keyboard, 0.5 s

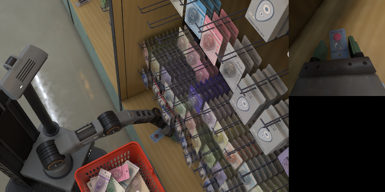R 231 1917 714, 77 48 -42, -48 0 -88, 60. Camera 1949, 2 89 45, 100 -2 0

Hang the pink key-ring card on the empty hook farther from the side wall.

> d14 f4 s7 q1
